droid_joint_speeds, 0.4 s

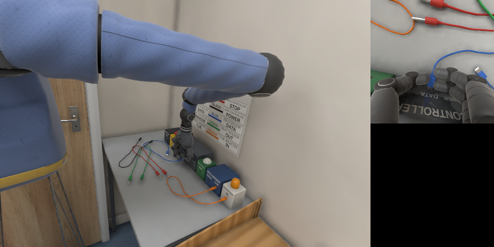R joints 86 20 -111 97 -67 -7 77, 709 -6 35, 0 3 -100, 0 100 3, 6, tips 0 -16 159, 15 11 160, -15 14 160. Torso joints 828. Base. Camera 103 -672 612, 62 69 -37, 76 -64 9

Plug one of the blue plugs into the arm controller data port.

[0.00, -0.01, 0.00, -0.05, 0.00, 0.02, -0.04, 1.00, 0.000, 0.000, 0.000, 0.000, 0.000, 0.000, 0.000, 0.000, 0.000, 0.000, 0.000, 0.000, 0.000]
